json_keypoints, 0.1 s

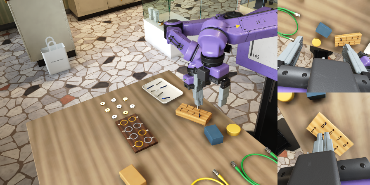R 481 -62 83, 9 24 -97, 94 -34 1, 4. L 567 69 236, 0 0 -100, 0 -100 0, 94. Camera 1116 541 778, -41 -70 -59, -81 57 -10
{"right": {"points": [470.1, -90.2, 198.7, 469.9, -57.7, 82.6, 492.2, -65.7, 82.7]}, "left": {"points": [567.4, 68.8, 356.5, 567.4, 11.9, 236.4, 567.5, 125.9, 236.5]}}

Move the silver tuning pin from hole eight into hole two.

{"right": {"points": [466.0, -86.2, 192.4, 467.4, -54.0, 76.4, 486.2, -60.7, 76.4]}, "left": {"points": [567.4, 68.4, 356.2, 567.4, 11.4, 236.2, 567.4, 125.4, 236.2]}}
